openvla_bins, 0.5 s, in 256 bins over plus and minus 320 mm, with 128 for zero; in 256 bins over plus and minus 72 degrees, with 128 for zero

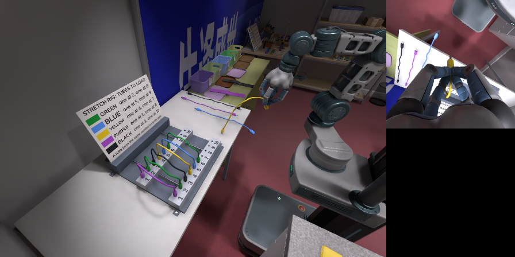R 345 -130 827, -16 69 71, -69 43 -58, 5, tips 0 -10 157, 10 0 158, 0 14 159, -13 0 159. Base. Camera 1515, 1 -75 -66

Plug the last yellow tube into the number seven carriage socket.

125 134 110 142 77 78 0 128 128 128 128 128 128 128 128 128 128 128 128 128 128 128
